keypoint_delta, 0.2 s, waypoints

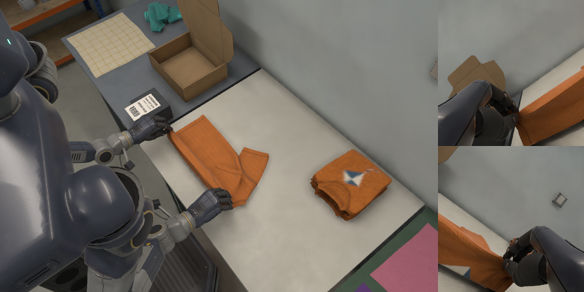R -69 987 449, 55 73 41, 58 -68 44, 0, tips 19 49 121, 22 60 127, 4 52 124, -12 49 122, -28 51 109. L -271 986 720, 55 72 41, -58 69 -44, 0, tips 18 -49 121, 22 -60 127, 4 -53 124, -12 -51 122, -28 -52 109. Base. Camera 1046, -7 83 55, 100 8 0

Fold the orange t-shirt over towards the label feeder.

R491513495508494503507493503t503533477i497471486m501491495r500500500l500500500 L491513494506494504505493504t504468477i497528487m501509494r500500500l500500500 B500500500
